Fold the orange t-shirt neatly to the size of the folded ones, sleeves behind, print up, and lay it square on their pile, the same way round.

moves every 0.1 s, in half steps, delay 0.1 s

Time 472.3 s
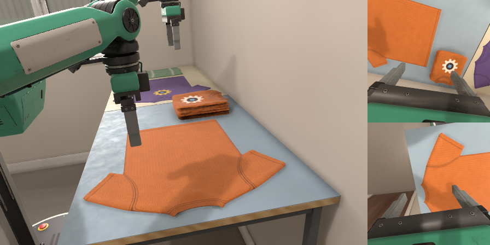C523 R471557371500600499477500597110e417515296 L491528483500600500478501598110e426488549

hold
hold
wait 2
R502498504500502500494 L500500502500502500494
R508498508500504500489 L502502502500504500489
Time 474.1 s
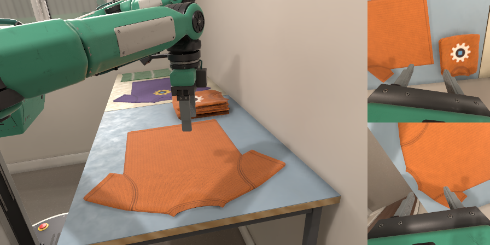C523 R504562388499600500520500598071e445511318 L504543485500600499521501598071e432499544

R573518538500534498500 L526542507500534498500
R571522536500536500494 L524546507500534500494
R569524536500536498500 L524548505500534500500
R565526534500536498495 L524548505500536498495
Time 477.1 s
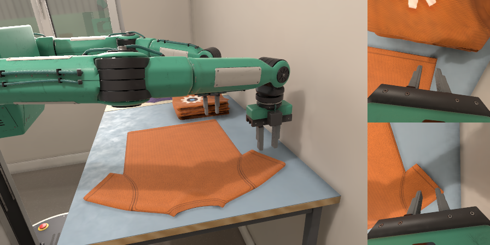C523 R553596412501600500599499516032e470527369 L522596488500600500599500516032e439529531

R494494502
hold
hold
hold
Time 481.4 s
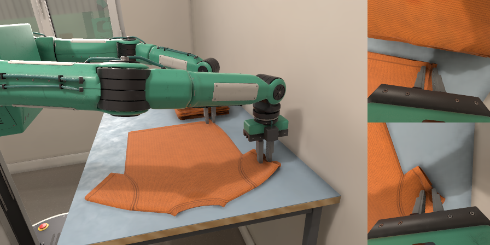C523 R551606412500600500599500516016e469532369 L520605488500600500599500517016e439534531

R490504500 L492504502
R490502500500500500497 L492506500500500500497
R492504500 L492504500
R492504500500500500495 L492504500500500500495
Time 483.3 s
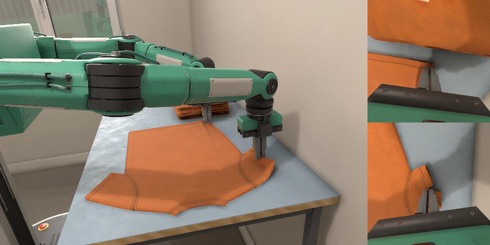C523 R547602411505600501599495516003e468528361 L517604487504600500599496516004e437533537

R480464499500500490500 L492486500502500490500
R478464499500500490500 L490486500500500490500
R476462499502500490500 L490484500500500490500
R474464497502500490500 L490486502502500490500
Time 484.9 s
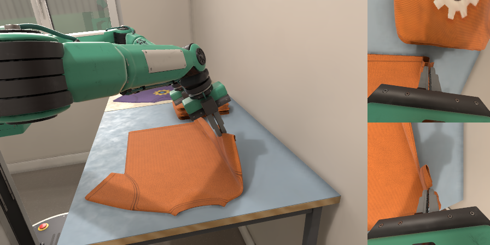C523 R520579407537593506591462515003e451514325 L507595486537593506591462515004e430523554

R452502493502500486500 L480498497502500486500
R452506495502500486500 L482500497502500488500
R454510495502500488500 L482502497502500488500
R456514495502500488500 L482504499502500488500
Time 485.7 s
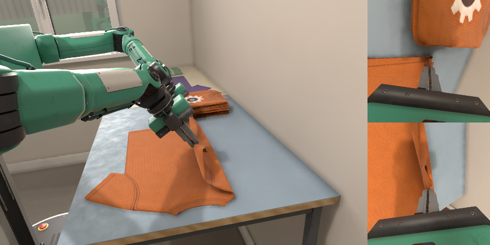C523 R501585403554584509583445514003e441519312 L500596485554584508583445513004e428524558

R470526497500500490500e494512494 L488506500502500488500
R472526497500500490500e494512496 L488506498502500488500e498504500
R474526497502500490500e494516494 L490506500500500490500
R476526497502500490500 L490506498500500490500
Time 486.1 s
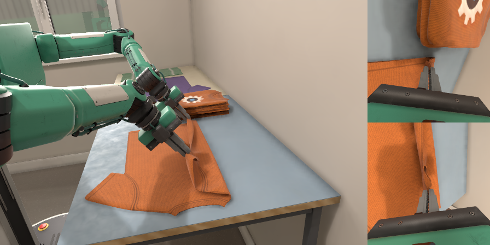C523 R495590403560579510578439513003e438522310 L498598484561579510578439512004e427526559

R482528497500500490500 L490510500502500490500e500514500
R484522500500500490500 L494502502502500490500e502502496
R484524498502500492500 L494506502500500492500
R488522498502500492500 L494506500500500492500
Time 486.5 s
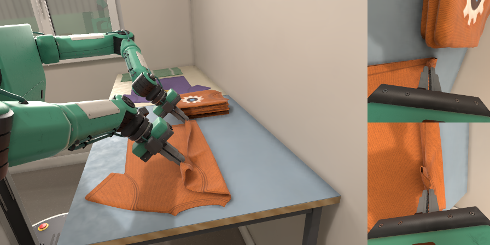C523 R492596402566575511574433512003e437526309 L496600484566575510574433512004e427528559

R490520500500500492500 L494504502500500492500
R490516502500500494500 L496504502502500494500
R494508502
R496502500500500498500 L498500500500500498500
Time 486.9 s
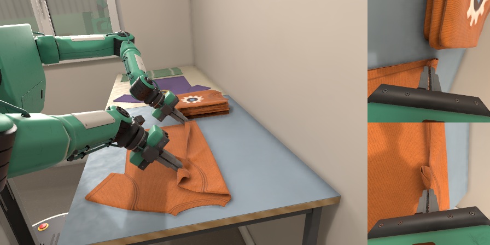C523 R490601402569572512571430512003e436530309 L496601484569572511571430511004e427530559

hold
R498498502
hold
L496498500
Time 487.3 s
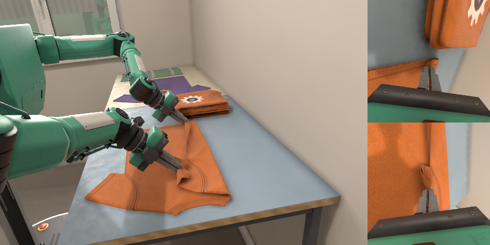C523 R490601402569571512570430512003e436530309 L496601484569571511570430511004e427530559

R498498500 L492498500
R496498500 L488498500
L486498500
R496498500500502498500 L486498500500498498500
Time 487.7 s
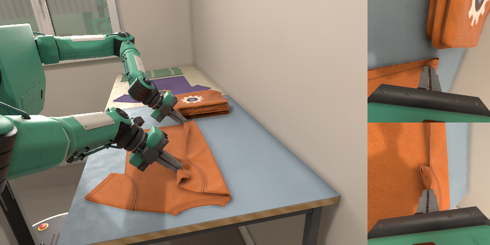C523 R490601402569571512570430512003e436530308 L494601484569571511570430511004e427530560

R496498500 L486498500
L486498500
hold
hold
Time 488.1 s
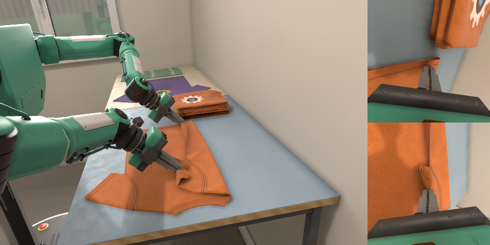C523 R489601401570571511570429511003e436530309 L492601483570571511570429512004e426531560

hold
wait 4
R502496502500500500511 L502496502500500500510
R504492502498498500522 L504492502500500500521
R504488502 L504488502
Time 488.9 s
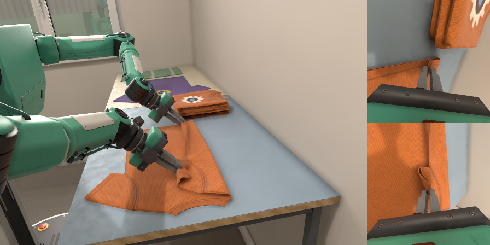C523 R490601402570571511570429512025e436530309 L492601483570571511570429511025e426530560

R502486502500500500511 L502488500500500498511
R500486502 L500486502
R498486500 L496486502
R490484500 L490484500
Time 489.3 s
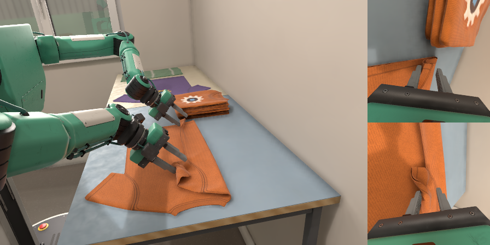C523 R491598402570571511570430512036e436529308 L493598483570570511569429511036e426529560

R482482499 L482482497
R478482499 L478482497
R478482497 L478482499e500486500
R478482497e494490494 L480482499
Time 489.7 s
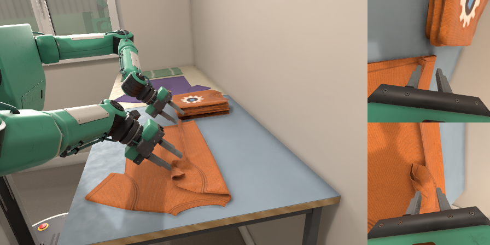C523 R487595401570571511570430512036e434528307 L490595483570570511569429512036e426528561

R478482497 L478482497
R478482499 L478482497
R480484499 L480484497
R486488500 L486490500
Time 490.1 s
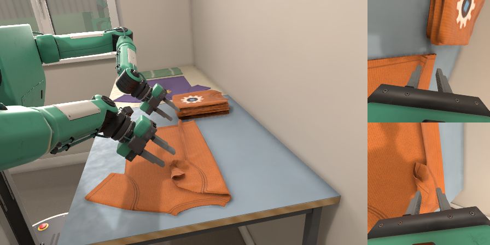C523 R483592401570571511570429512036e433527305 L485592482570570511569429511036e425525562

L494496500
hold
hold
hold
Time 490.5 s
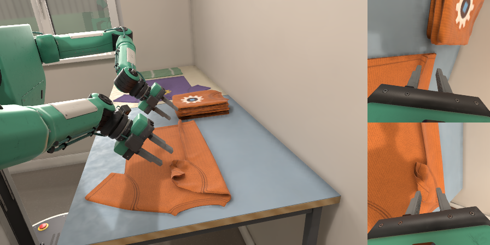C523 R482591400570571511570430512036e432526305 L485591482570570511569429511036e425524562

hold
R500498500500500502507 L498498502500500504503
R502498500500500506514 L500498502500500508505
R504496500498500512500 L504496500498500512500
R506494500497500518507 L504498500495500518500
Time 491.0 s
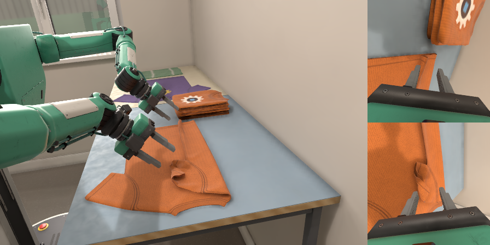C523 R482591400568572511571431512050e432526305 L485591482568572512571431512041e425524562

R510496500495500522500 L506498504495500524500
R510498498495500526507 L508498504495500528505
R510500500495500532500 L508500502495500530500
R510500500495500534507 L508504500495500532500
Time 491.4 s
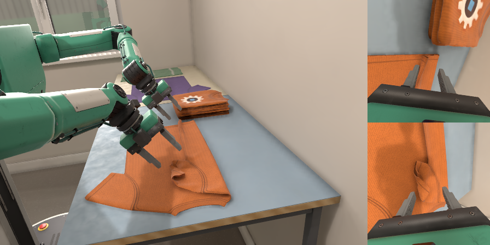C523 R484591400556583509581444514064e434523306 L486591482555583509582444513046e425522562

R510504500495500534500e525478523 L508504502495500534500e504498492
R510506498495500534507 L508506502495500536505
R510510498495500534500 L506510502495500534500
R508512498495500534507 L504514502495500532500
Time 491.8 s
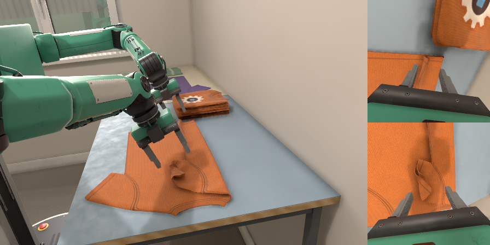C523 R487592399533594505593466515078e438519310 L489592482533594506593467515051e427521559

R506516500495500530500 L504514500493500530500e515512478
R504518502495500526505 L502514500493500528504
R502522500495500524500 L500518502495500524500
R502522500497500518500 L500520502497500518500
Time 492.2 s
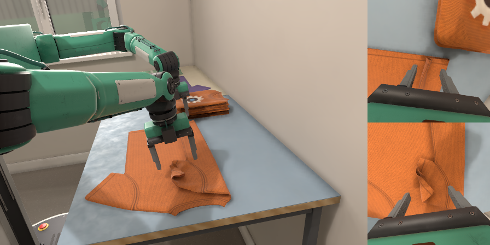C523 R489596399509600501598491516090e445519317 L490596482508600501598492516055e430525554

R500522498498500512500 L500520502500500512500
R498520500498500506500 L498518502500500506500
R498518500 L496516500
R498516500500500500500 L498512502500500500500
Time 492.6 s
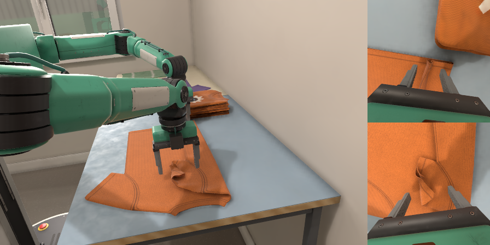C523 R489601399500600500599500516090e446521319 L490600482500600500599500516055e431527552

R498510500 L498508502
R498506502 L498506502
hold
hold
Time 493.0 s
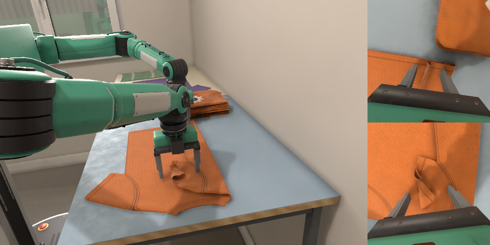C523 R490604399500600500599500516090e447522319 L490603482500600500599500516055e431529552

hold
R490498498 L492498500
R482498497 L488498500
R480498497 L486498500
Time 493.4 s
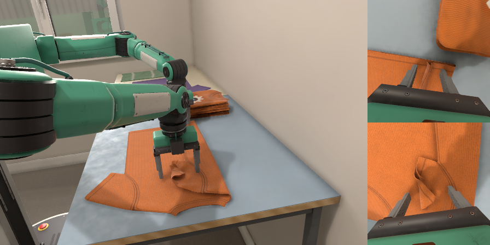C523 R489604399500600500599500516090e446522319 L490603482500600500599500516055e431529552

R480496495 L486498500
R480498495e496494496 L486498500
R480498497 L486498498
R478496497 L484498498
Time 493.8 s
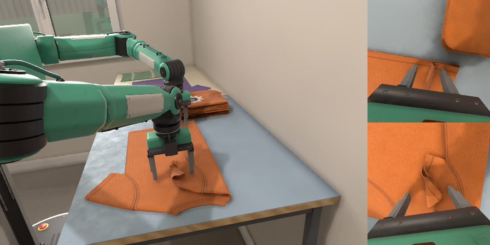C523 R485604398500600500599500516090e445522317 L487603482500600500599500516055e430529553

R476498497 L484500500
R478498495 L486498500
R478498497 L486498500
R478498497 L486498500
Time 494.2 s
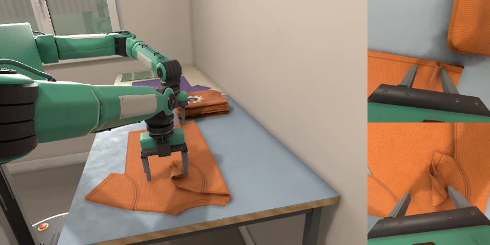C523 R480604397500600500599499516090e442521314 L484603481500600500599500516055e430528555

R478496497 L486498500
R478498495 L486498500
R476498495 L486498500
R476498497 L486498500
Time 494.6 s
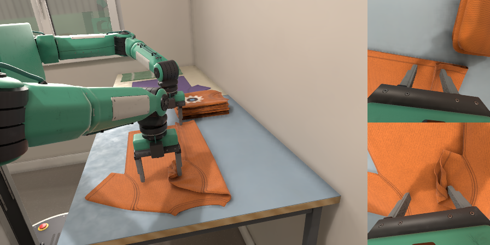C523 R477604396501600500599499516090e441522313 L482603481500600500599500516055e429528555

R476496497 L486500500
R476496497 L484500498498500500500
R476498495 L484498498
R474498497 L486498500
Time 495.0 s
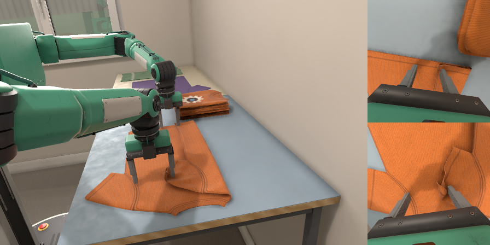C523 R472604395501600500599499516090e439522311 L479603481500600500599500516055e429529557

R474498497 L486498500
R474496497 L486498500e502494498
R474496495e492498496 L486498500
R474496495e494492496 L486498500
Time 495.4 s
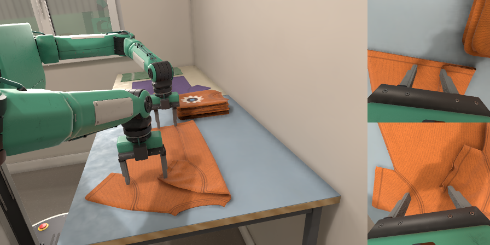C523 R467604394500600500599500516090e436522309 L476603480500600500599500516055e428528557

R476496497e494498496 L488498500
R484498500 L492498500
hold
hold
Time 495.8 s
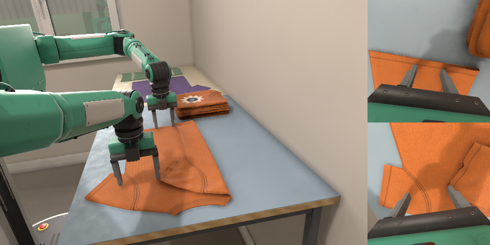C523 R462603393501600500599499516090e435522307 L474603480500600500599500516055e428528558

hold
R498498502500500500492 L496498500500498500496
R496496502 L494496500
R496492500500500500487 L492494500500500500496
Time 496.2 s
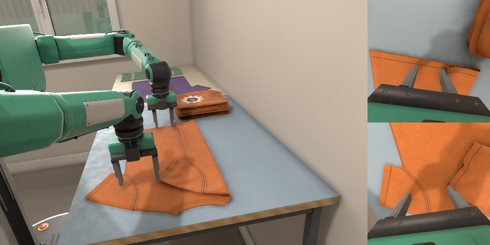C523 R462603393500600500599500516082e435522307 L474603480500600500599500517051e428528558

R492488500 L488490502
R486486502500500500492 L480486499500500500496
R478484503 L470484497
R470482501500500500492 L460484495500500500495
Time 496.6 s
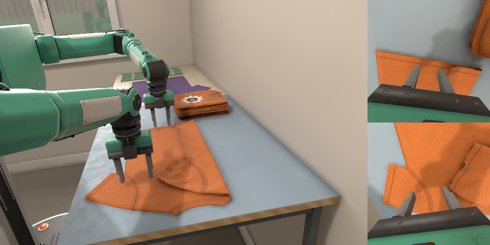C523 R460601393500600500599500516066e434522306 L471601480500600500599500516043e427527559

R460484501 L448486494
R452488501498500500492 L440488492500500500496
R446492500 L436492490e494492510
R444496498500500502492 L434496490500500500496
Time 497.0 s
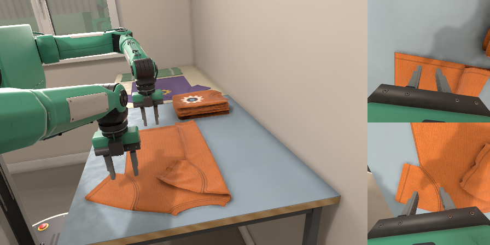C523 R452598393500600500599500516050e431521304 L460598478500600500599500516034e425526562

R446502498 L438500492
R450506499500500500492 L444506494
R458510501e498504500 L454510495
R468512501500500500494e502498502 L464512495
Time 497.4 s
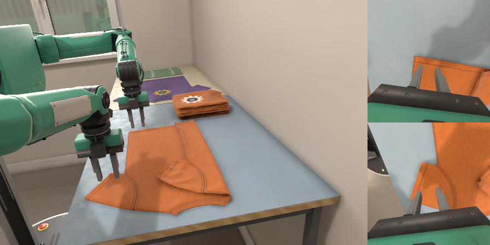C523 R441599392500600500599500516034e429523302 L448599476500600500599500517030e424525564

R478514499e502502502 L474514497
R486514500 L484514498
R492512500 L492510500
R496506502 L496506500
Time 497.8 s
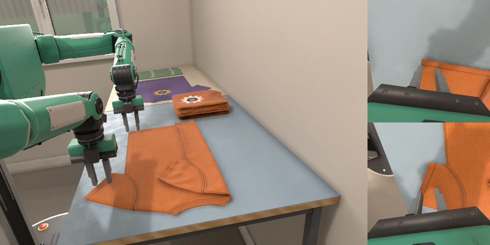C523 R437603392500600500599500516028e428523302 L444602475500600500599500516030e424527564

R498502502
hold
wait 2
R498502500 L500502502
R498508500 L502510502
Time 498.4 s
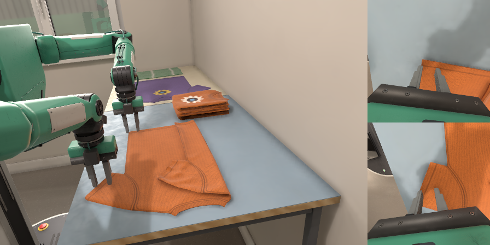C523 R437603392500600500599500516028e429524302 L443603475500600500599500516030e424528563

R498512502 L502514502
R498510502 L500512502
R498508502 L500508502
L498506500500500500497
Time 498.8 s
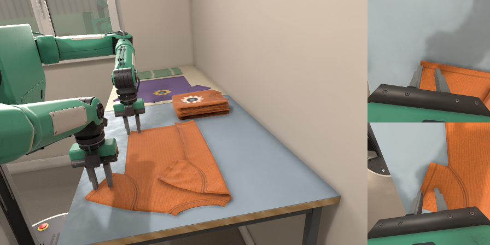C523 R437606392500600500599500516028e429525303 L444606475500600500599500517030e424529563

R498502500
R498502500 L496506502500500500500
R498502502
L496504502
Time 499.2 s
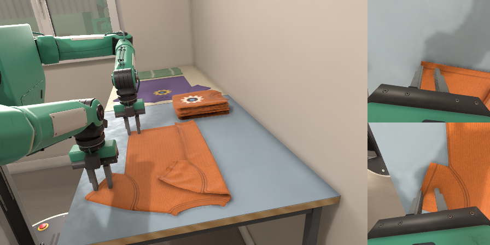C523 R437607392500600500599500516028e429525303 L444606475500600500599500517027e424530563

hold
R498502500
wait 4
R500502502500500500496 L498504502500500500497
L500504502
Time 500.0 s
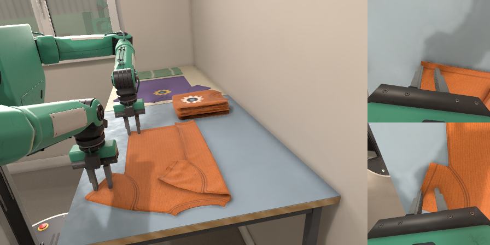C523 R437607392500600500599500516025e429525303 L444606475501600500599499517024e424530563

R502502502500500500496 L500504502500500502496
R504504502 L502504502
R506502502498500500496 L502504502500500502496
R506502500 L504504502500500500500
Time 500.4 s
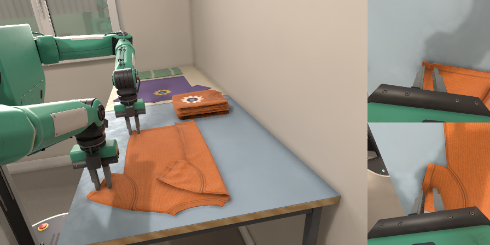C523 R438607392500600500599500516020e430525303 L445606475500600500599500517020e424530563

R504504500500500500496 L504504502500500500496
R504502500 L504504502
R504502500500502500497 L502504502500500500497
R506504502 L504504502
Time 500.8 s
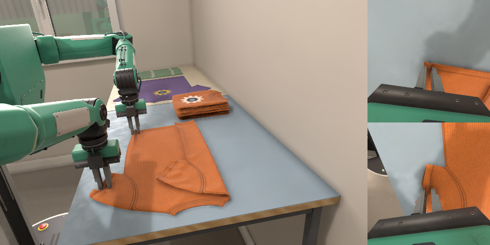C523 R439607392499600500599501516012e430525303 L446606475500600500599500516012e424530563

R504502502500500498495 L504504502500500500495
hold
R502504500 L500504502
hold
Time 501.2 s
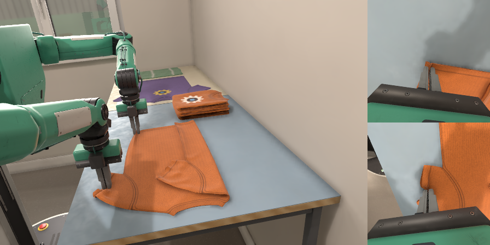C523 R440607393500600500599500516002e430525304 L447606475500600500599500516004e424530563

R500502500
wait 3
R502494502500500502500 L500502502500500502500
R504482502500500504500 L502498502498500506500
R508474502498500506500 L502492502498500506500
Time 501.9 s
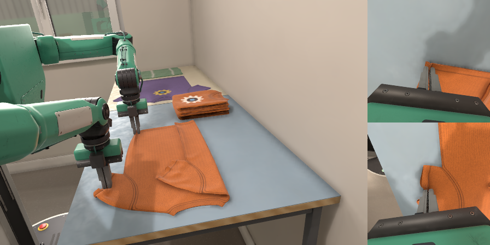C523 R440606393498600500599502516002e430525304 L447606475499600500599501516004e424530563

R510470502498500506500 L502488504500500506500
R510468504498500506500 L504486502500500508500
R512468504500500506500 L504486502498500508500
R516466504500500508500 L506486502498500508500
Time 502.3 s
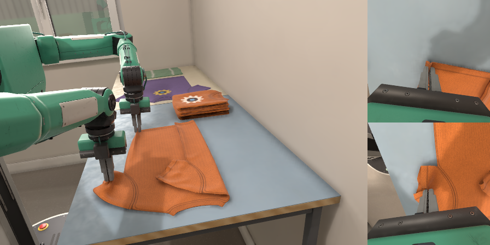C523 R443600393494600499599506516002e431522304 L448603476494600499598506516004e425529563

R518464505498500508500 L506484504498500508500
R522462505498500508500 L508484502498500508500
R524464505498500510500 L510484502498500510500
R526464505498500510500 L512484502500500510500
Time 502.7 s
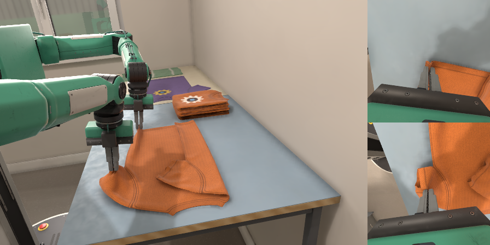C523 R447592394488599498598512516002e432520305 L450600476488599497598513516004e424529563

R530466507500500510500e518478517 L512484504500500510500
R534466507500500510500e519480519 L512486504498500510500
R538468507498500510500 L514486504498500510500
R540472507498500512500 L516488502498500510500
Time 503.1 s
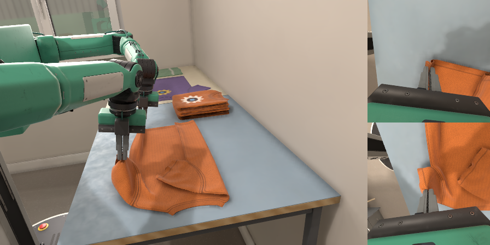C523 R454585395480598497597520516002e435516308 L453597477480598496597520516003e425528562

R542474509498500512500 L518488503498500512500
R544476509498500510500 L518490505498500512500
R544480507498500510500 L518490507498500510500
R546486509498500510500 L518492507500500510500
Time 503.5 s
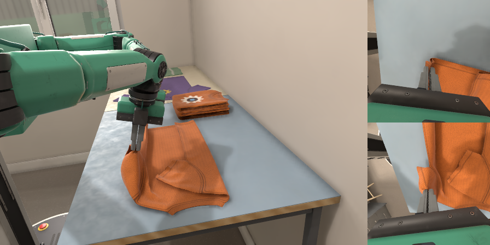C523 R465579397471595495594530515002e442514314 L458595477471596495594529515003e427529560

R548490509498500510500 L520494505500500512500
R548494507498500512500 L520496505498500512500e511502482
R548498507498500512500 L520498505498500512500
R548502509498500510500 L520500505498500510500
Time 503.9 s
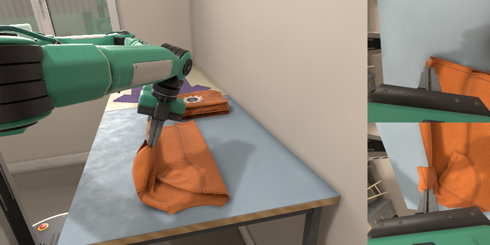C523 R475578398463593494592537515002e447514320 L462594478464593494592537515003e428529557

R546508509498500510500 L518502505498500510500
R544512507498500510500 L518500505498500512500
R542514507498500510500e529506543 L518502505500500512500
R540516507498500510500e529508545 L516504504500500510500
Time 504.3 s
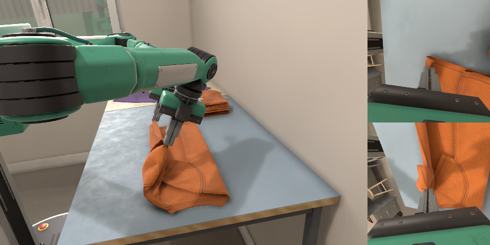C523 R485580400456589493588545514002e453515328 L467595479456589492588545514003e430531553

R538520507498500510500e531514549 L514506504498500510500
R534524507498500510500 L514506504498500510500
R532524507498500508500 L512508502498500510500
R528526505500500508500 L510506502500500510500
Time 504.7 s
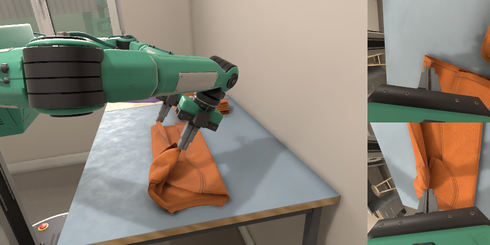C523 R493585401449585492584552513002e458517336 L470596479449586491585552514003e432533549

R524526505500498508500 L508506502500500510500
R522528505498500508500 L508508502498500508500
R520528505498500508500 L508508504498500508500
R516526504498500508500 L506508504498500508500
